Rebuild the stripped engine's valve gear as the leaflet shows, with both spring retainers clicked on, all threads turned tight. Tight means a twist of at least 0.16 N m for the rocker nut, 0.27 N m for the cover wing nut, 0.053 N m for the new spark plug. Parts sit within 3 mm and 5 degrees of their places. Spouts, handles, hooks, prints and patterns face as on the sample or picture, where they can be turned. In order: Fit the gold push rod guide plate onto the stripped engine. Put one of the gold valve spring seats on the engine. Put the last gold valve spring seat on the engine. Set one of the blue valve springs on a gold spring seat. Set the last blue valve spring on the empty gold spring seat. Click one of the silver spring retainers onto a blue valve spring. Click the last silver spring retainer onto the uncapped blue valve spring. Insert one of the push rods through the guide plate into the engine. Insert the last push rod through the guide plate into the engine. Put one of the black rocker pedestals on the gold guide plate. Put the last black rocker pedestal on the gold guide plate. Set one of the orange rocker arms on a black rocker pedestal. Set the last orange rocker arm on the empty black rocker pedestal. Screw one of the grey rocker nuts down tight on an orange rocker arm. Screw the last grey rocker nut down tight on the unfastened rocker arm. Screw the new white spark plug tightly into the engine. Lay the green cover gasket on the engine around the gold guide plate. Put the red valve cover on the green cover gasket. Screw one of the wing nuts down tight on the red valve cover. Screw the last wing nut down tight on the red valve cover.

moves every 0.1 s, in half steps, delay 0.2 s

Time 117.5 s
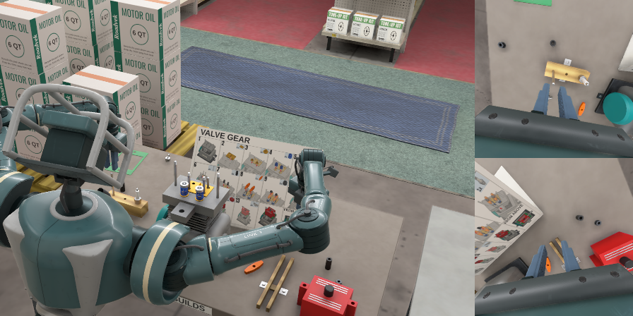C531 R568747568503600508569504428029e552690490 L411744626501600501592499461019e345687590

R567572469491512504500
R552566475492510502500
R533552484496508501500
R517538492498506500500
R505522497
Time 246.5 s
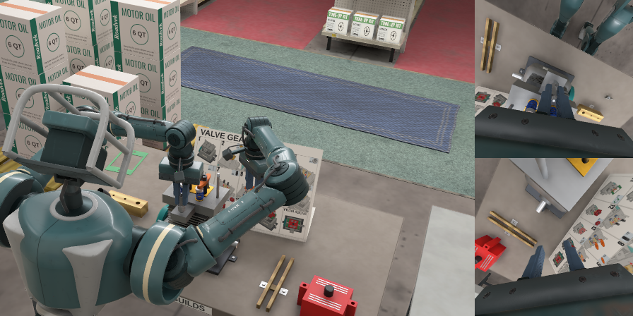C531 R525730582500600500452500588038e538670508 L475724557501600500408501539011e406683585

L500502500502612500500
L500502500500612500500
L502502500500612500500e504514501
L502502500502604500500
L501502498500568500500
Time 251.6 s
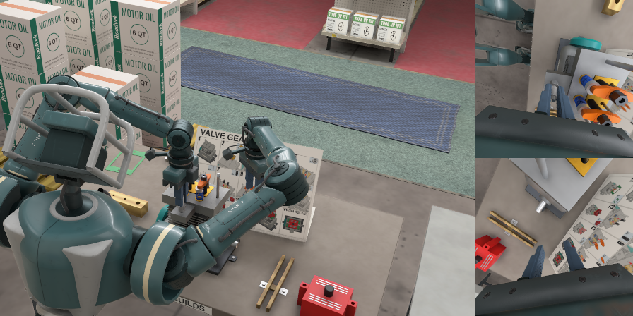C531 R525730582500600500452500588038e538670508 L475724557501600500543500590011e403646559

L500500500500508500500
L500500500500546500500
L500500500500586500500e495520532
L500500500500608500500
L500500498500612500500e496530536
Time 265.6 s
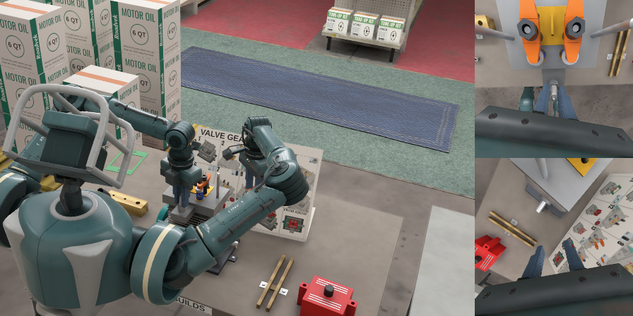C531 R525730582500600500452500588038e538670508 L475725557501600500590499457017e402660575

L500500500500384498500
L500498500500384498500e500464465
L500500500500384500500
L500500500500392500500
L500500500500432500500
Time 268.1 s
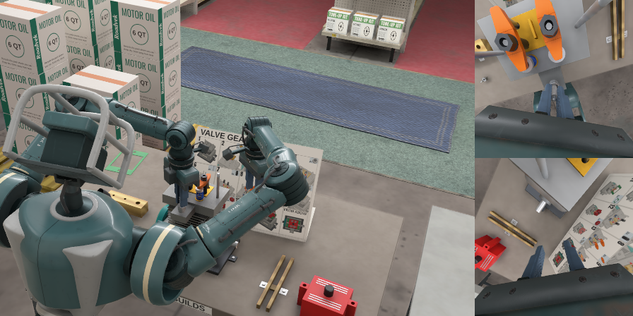C531 R525730582500600500452500588038e538670508 L475725557501600500542499409011e402666579

hold
hold
hold
L500502500500502500510
L500502500500502500509
hold
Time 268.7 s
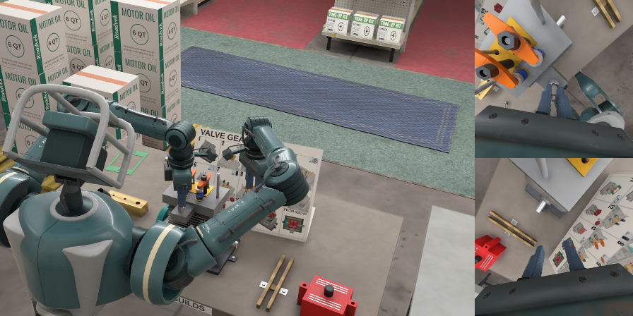C531 R525730582500600500452500588038e538670508 L475725557501600500515500401011e403668580

L500500498
hold
hold
hold
L500484500
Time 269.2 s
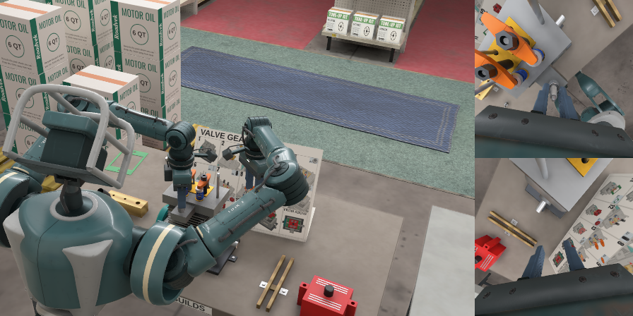C531 R525730582500600500452500588038e538670508 L475725556501600500514500401020e403668580

L500466500
L499450502502498500500
L495442503502496500500e490470486
L475448508500488500500
L451462512500482500500
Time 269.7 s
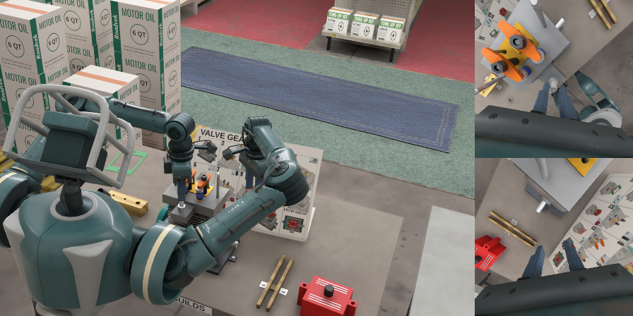C531 R525730582500600500452500588038e538670508 L474716557501600500515500401020e402664578

L421480513500474500500
L400494512500466500500e404484519
L389506510498462500500e391488518
L387516509498462500500e390496512
L386524505500462502500
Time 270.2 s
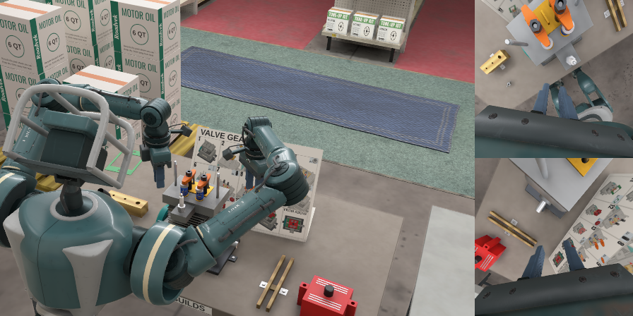C531 R525730582500600500452500588038e538670508 L453711560501600501539500408020e381660582

L386528505500462502500
L392530504500464500500
L402532501498466500500
L426526501499474502500e427516489
L455518501500484502500e454508489
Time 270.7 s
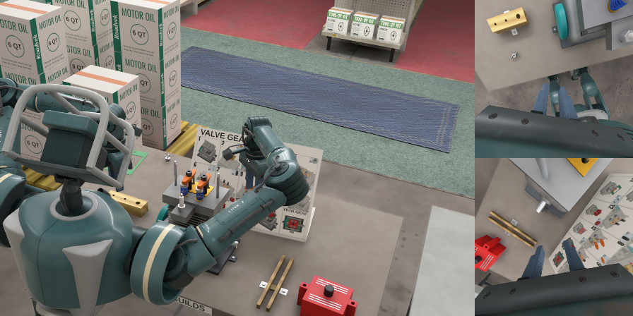C531 R525730582500600500452500588038e538670508 L425718561502600501567499426020e352664582

L479508499500492502500
hold
hold
hold
B501500496
B502502486
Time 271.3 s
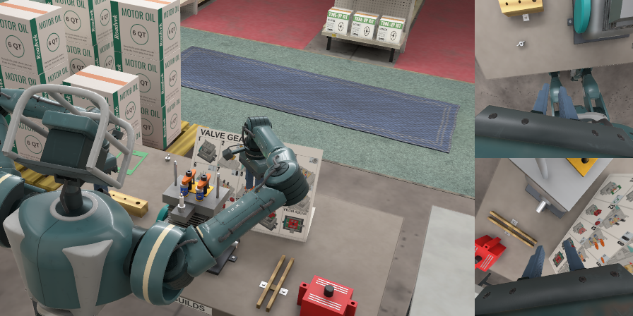C531 R525730582500600500452500588038e538670508 L419720561501600501573500431020e346665581

L500502502 B504504472
B506506458
B508507445
B509509435
B511510428
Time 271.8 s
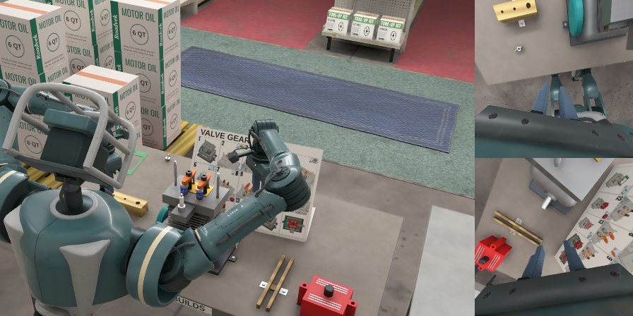C531 R533730574500600500460500592038e539670497 L425721563501600501566500425020e357665592

B511510424
B511509425
B511509428
B510509435
B508507444
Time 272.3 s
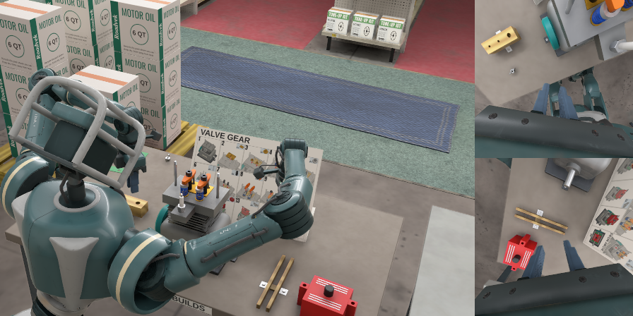C531 R550730548500600500486500599038e536670472 L444721566501600500544500410020e385665612

B506506456
B504504470
B502502485
hold
hold
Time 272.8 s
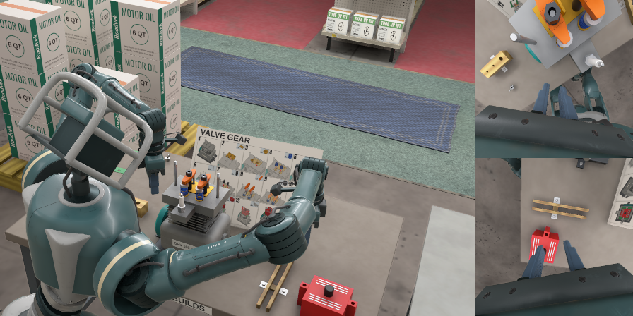C531 R557730530500600500503500600038e532670460 L455721566501600500528500404020e403665619

hold
hold
hold
R507506493 L497500508500506500500
R517514483500498500500 L494498520500512500500
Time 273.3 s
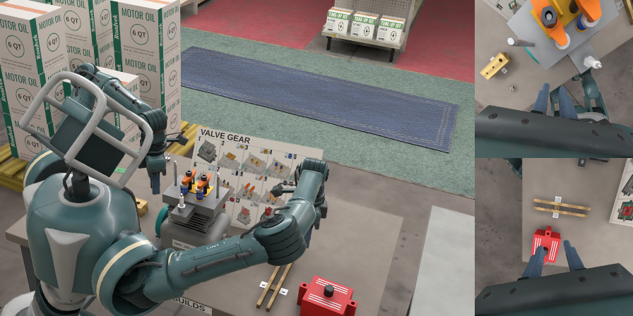C531 R557730530500600500503500600038e532670460 L455721566501600500528500404020e402665619

R535532470500496500500 L491498537500522500500
R549546459500496500500 L489498552500530500500
R559558455500494500500 L486498563500536500500
R560564459500492500500 L483500566500538500500
R550562469500492500500e514548486 L480502569501538501500
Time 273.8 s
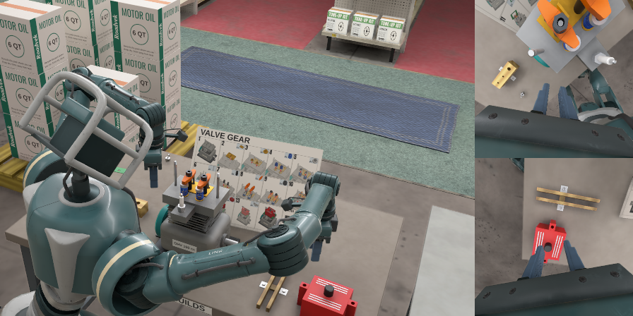C531 R567739522500600500499500600038e534676455 L453720576501600500507500400020e394672623

R537554478501492499500 L482504570501538501500
R524542488501494499500 L483504572500540500500
R513528493500496500500 L482506573500540500500
R504516499 L482508573501540501500e455528502
R501510501 L482510573501540501500e455524499
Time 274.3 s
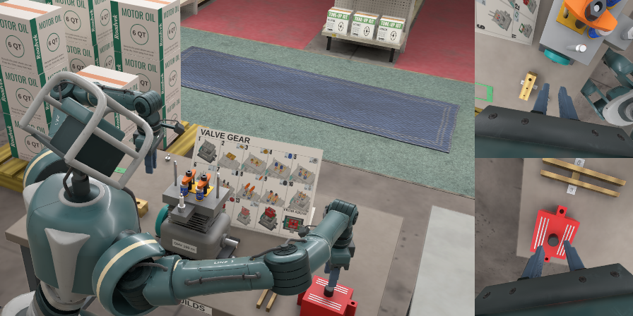C531 R576752517500600501493499600038e537684454 L448721595501600500472500404020e381682626

L480510575500540500500
L479514576500540500500
L479516576501540499500
L480518577503540500500
L479520579501540501500
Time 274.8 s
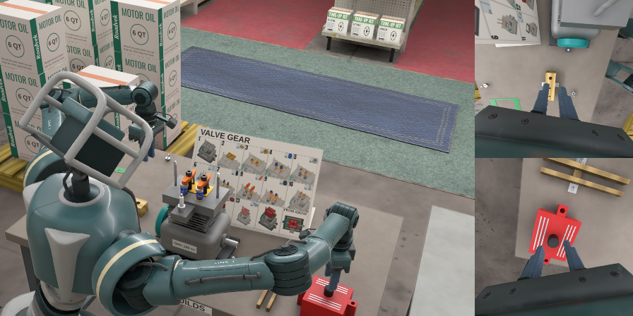C531 R576753517500600501493499600038e537685454 L443724615501600500440500420020e371690626

L479522582500540500500
L477524583500540500500
L477526583501540499500
L478530584503540500500
L477534586501540501500
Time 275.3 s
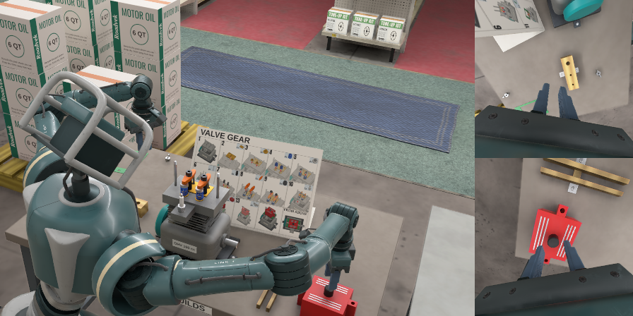C531 R576753517500600501493499600038e537685454 L437730636501600500416501446020e365695625

L476538587500540500500
L477542589501540499500e500504500
L476548590501540499500e504502502
L476550590501540499500e514500506
L474558591501540501500e518508507
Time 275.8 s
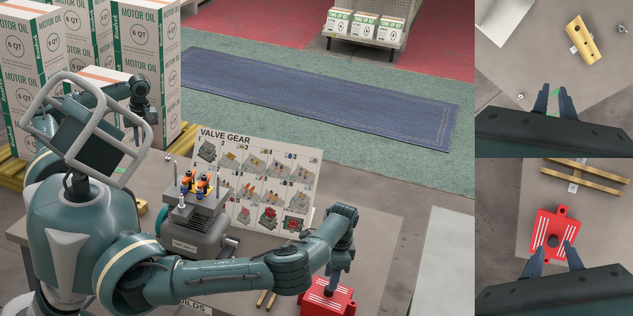C531 R576753517500600501493499600038e537685454 L431741659501600500402501479020e365697625

L474562591501540501500e529506511
L476568587501538499500
L477568583501534499500
L482564570501530499500
L488556556501526499500
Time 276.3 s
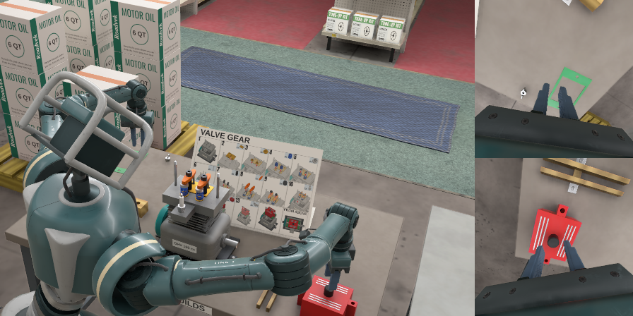C531 R576753517500600501493499600038e537685454 L424757683501600500401501512020e372699627

L492542538503518500500
L495528524503510500500
L498516513501506499500
L500508506
hold
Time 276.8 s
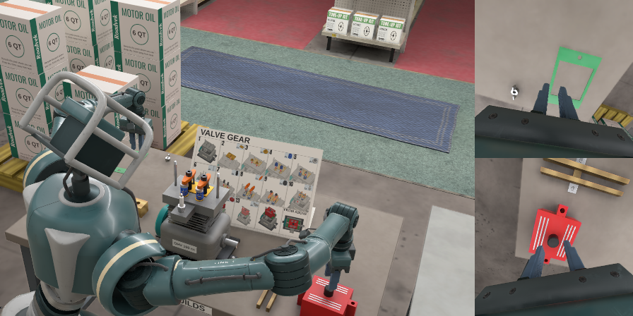C531 R576753517500600501493499600038e537685454 L421767692501600501404501527020e380703629

hold
hold
L500500500
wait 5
L499500499
hold
hold
hold
L501516501
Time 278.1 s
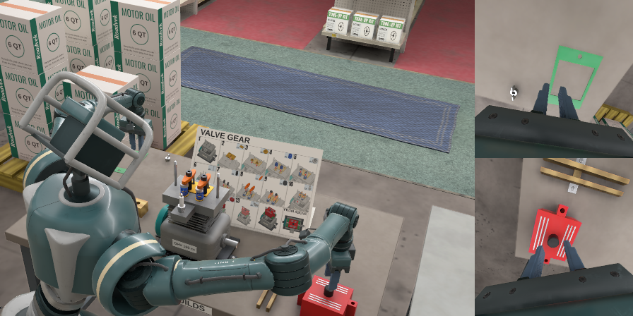C531 R576753517500600501493499600038e537685454 L421768692501600501404501527020e380703629

L503532500
L503554500
L501564499
L501556499
L501538499
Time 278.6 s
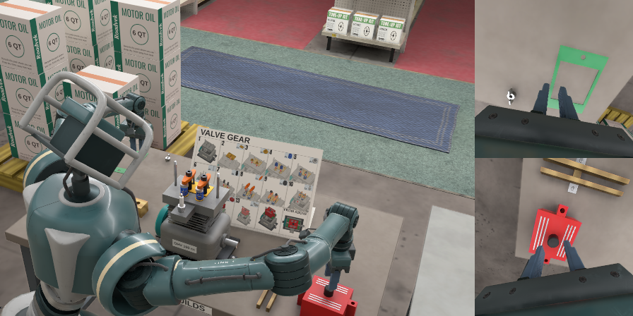C531 R576753517500600501493499600038e537685454 L421776692501600501404501527020e382707630

L500518500500500500500
L500508500
hold
L501502501500500500480
hold
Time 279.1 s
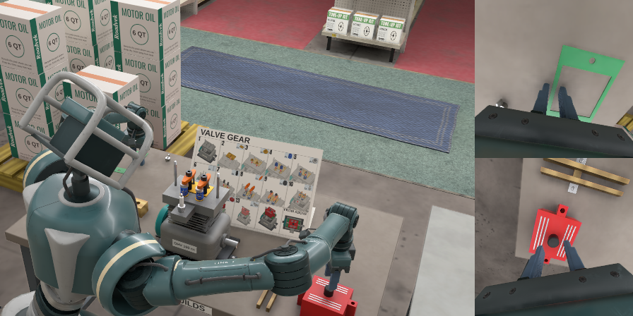C531 R576753517500600501493499600038e537685454 L422783692501600500404501527020e383709630

R500500500
hold
hold
hold
L501488499
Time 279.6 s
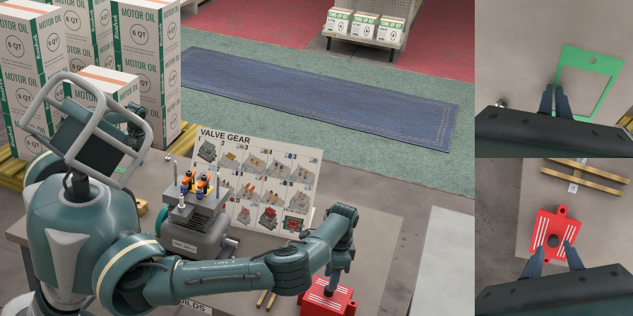C531 R576753517500600501493499600038e537685454 L421783692501600500404501527008e384709630

L501472499
L503448492500494500500e484472501
L507432482499486501500
L515418466499480501500
L524414452499474501500
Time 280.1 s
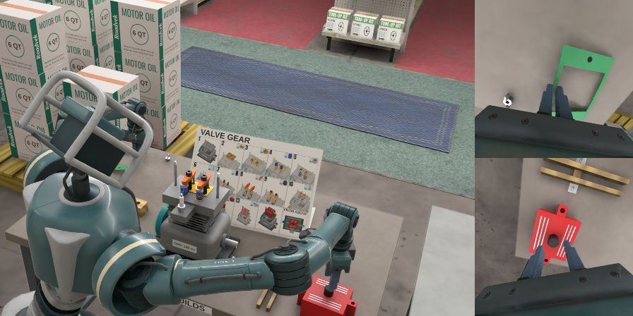C531 R576753517500600501493499600038e537684454 L423773690501600500403501523008e380704629

L529410444499472501500
L531412440497472500500
L531416437497470500500
L534418434499470501500
L537418434499470501500e500474497
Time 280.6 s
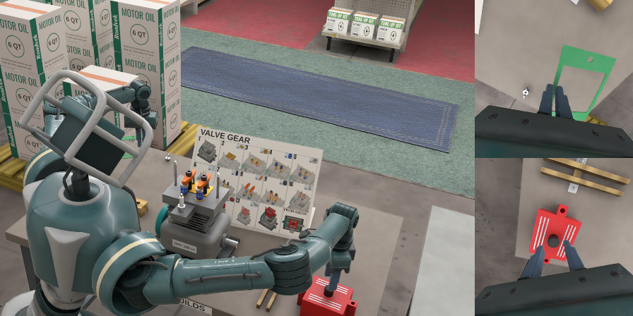C531 R576753517500600501493499600038e537684454 L430750676501600499400501498008e372698627

L538420433499472501500
L540422429497472500500
L541426427496470501500
L544428427497470503500
L545432426499472501500
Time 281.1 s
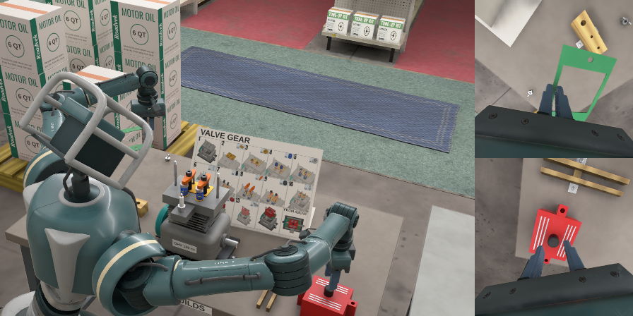C531 R576753517500600501493499600038e537685454 L439729658500600498404500472008e373692627

L545434426499470501500e530464499
L547436425499470501500
L550438422499470501500
L551444420499470501500
L553448419499470501500e545452490
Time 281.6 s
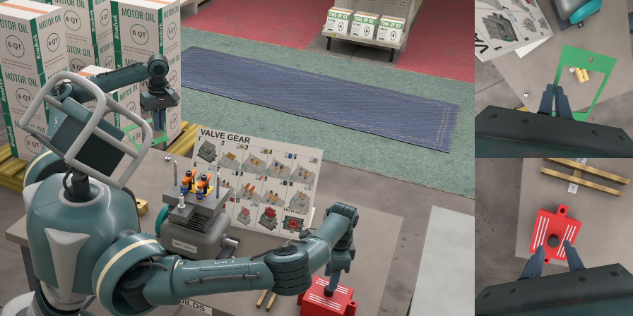C531 R576753517500600501493499600038e537685454 L451712638499600497415498448008e382683627

L554452418499470501500e547442483
L558456416499470501500e550446480
L560464415499470501500e558456480
L563472415499470501500e563462479
L565480415499470501500e564464474
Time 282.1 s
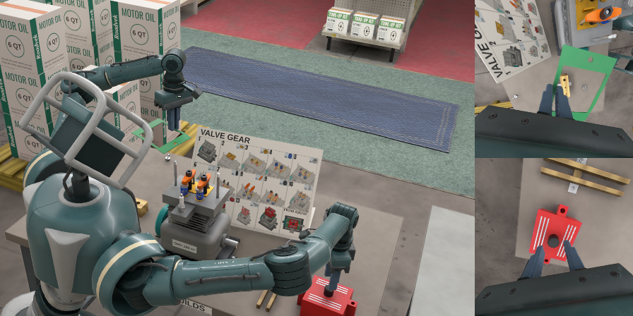C531 R576753517500600501493499600038e537685454 L466700616499600496432496427008e396671623

L568494415499470501500e567468472
L565506418499470501500e564476472
L558518430500474500500e557486476
L546524447500480500500e546494481
L533522465499486501500e533498488
